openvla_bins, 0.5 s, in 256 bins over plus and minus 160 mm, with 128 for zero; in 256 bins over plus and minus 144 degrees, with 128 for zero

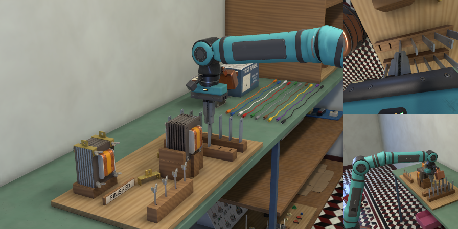R 122 17 1575, 3 95 31, -86 -14 50, 3. Base. Camera 653, -3 -95 -31

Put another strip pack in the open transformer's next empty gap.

119 35 86 128 128 128 0 128 128 128
